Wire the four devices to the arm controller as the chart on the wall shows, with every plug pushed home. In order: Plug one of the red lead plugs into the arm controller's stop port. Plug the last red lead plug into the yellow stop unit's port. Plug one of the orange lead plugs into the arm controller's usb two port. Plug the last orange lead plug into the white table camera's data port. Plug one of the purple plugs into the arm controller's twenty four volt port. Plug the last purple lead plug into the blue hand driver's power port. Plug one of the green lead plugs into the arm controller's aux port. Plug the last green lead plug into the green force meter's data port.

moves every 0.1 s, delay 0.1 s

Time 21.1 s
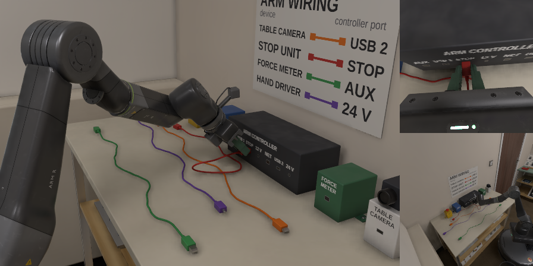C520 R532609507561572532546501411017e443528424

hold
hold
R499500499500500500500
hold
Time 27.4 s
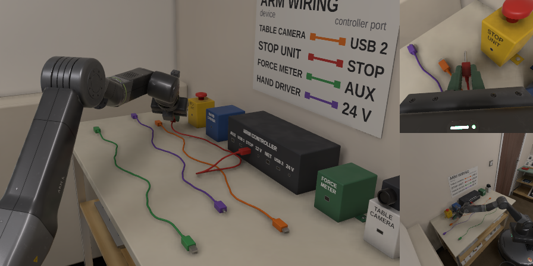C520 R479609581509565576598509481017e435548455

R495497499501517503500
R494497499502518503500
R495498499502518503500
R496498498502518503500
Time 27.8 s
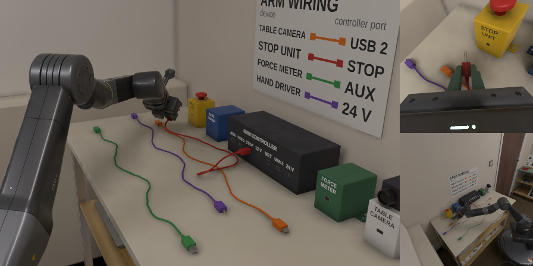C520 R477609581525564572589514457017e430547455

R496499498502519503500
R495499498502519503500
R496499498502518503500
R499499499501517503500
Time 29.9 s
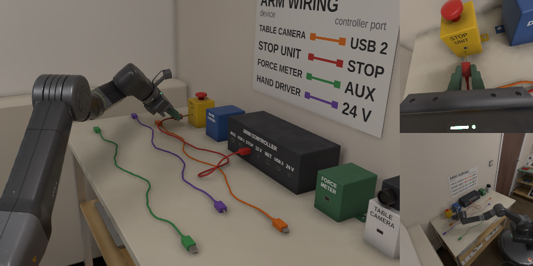C520 R483609583558566548544524413017e426560467

R505500501
R505501501
R505500501
R505499501
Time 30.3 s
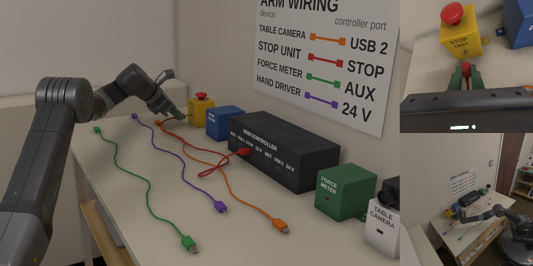C520 R486609584558566548544524413017e428562468

R505499501
R505500501
R505499502
R505499502
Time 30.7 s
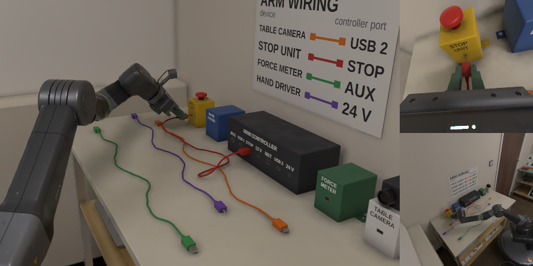C520 R487609585558566548544524414017e428564469

R506500502
R506500502
R506500502
R506500502
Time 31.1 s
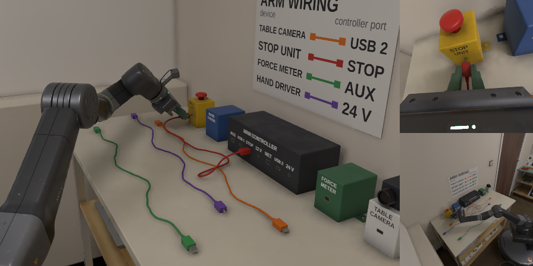C520 R489609586558566548544524413017e429566470

R507500503
R509500504
R509500504
R508500503
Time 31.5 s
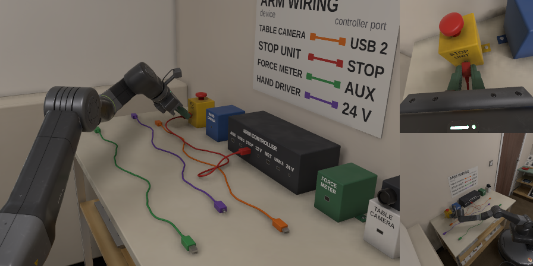C520 R491609587558566547544524413017e430568471

R508500503
R508500503
R500499499501500500500
R500500499
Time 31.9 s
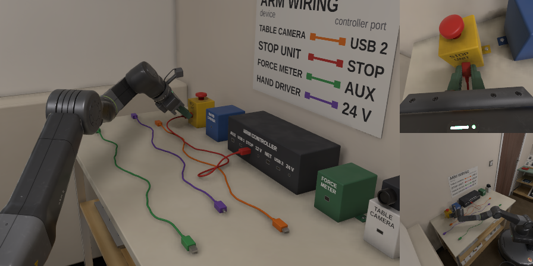C520 R492609587558567547543524413017e431570472

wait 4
R501500499
R500500499
hold
hold
R500500499500500500523
hold
hold
hold
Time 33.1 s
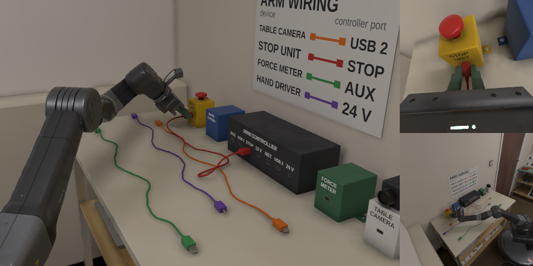C520 R492609587558566548544525413017e431568471

hold
hold
R499497498500498500500
R498497498500495499500
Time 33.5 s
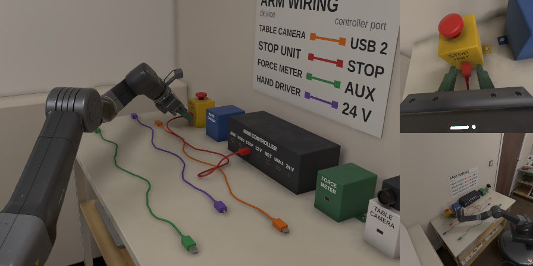C520 R491609587557566548544524414040e431568471

R497496498499492498500
R495496498499488498500
R494495497499486498500
R494495496499486498500
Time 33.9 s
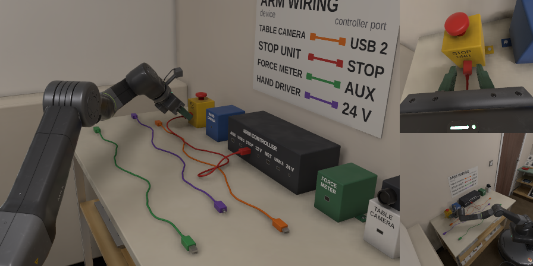C520 R490608586552565555557522421040e431561466

R494495497499486498500
R494494498499486498500
R494495498498486498500
R494495497498486498500
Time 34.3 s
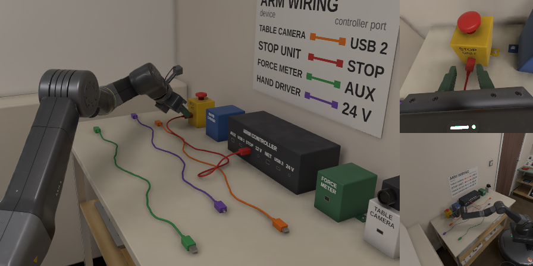C520 R487606586541565564573518435040e432555462

R494495496499486498500
R494495497499486498500
R494496497499486497500
R494495497499485497500
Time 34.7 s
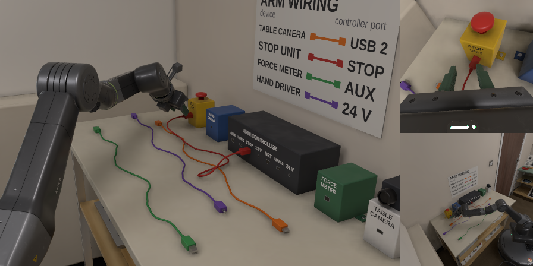C520 R485605585530565570585515449040e433552459

R494494496498485498500
R494495496498486498500
R493496497499486498500
R493495496499486498500
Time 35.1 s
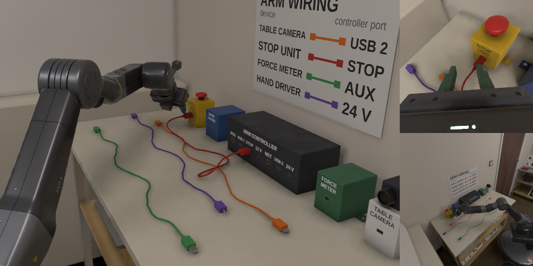C520 R482603584517566574595510469040e435550457

R494495496498486498500
R494495496499486498500
R493496496499485498500
R493496496499485497500
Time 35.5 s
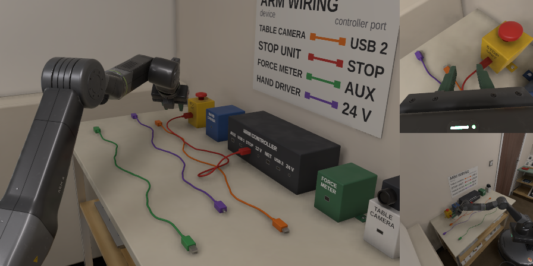C520 R479601582501567574600506493040e438549455

R491499498498486498500
R488504501498487498500
R484509505499487498500
R481514509499487498500
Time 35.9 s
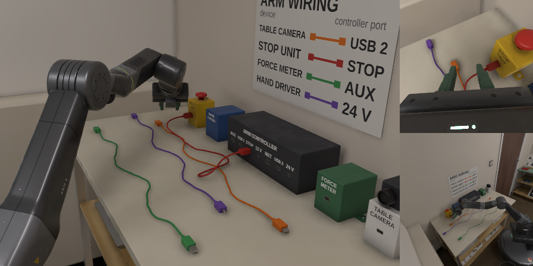C520 R475601582490568572599502512040e440551456

R482515510499488498500
R485513508499491499500
R490508505500495499500
R495503502500498500500
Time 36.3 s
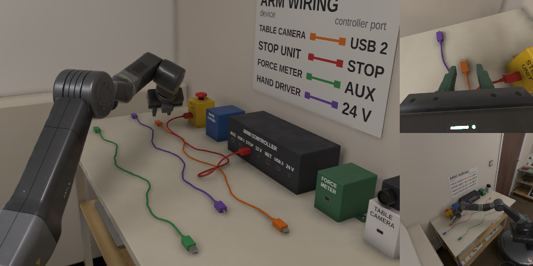C520 R467608587479570568595500530040e440558462

hold
R501499499500500500500
hold
hold
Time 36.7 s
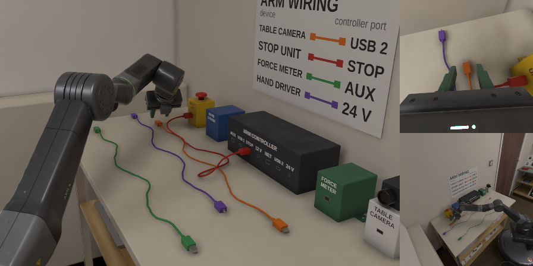C520 R466609587478570568595500531040e440558463

R499504501500499500500
R498509503500497500500
R498513505500497500500
R498513505500497500500
R497511505500497500500
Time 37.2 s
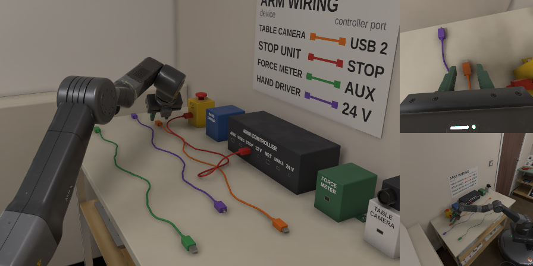C520 R466613589476570567594500534040e441563466

R498509504501497500500
R499505502
hold
R500499499500500500500
